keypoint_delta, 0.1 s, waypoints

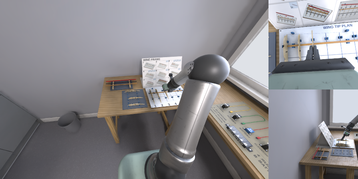R 291 585 607, -6 87 49, 99 0 12, 2. Base. Camera 1501, 0 69 72, 100 0 0

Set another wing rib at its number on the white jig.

R500508500504500500496500499 B500500500
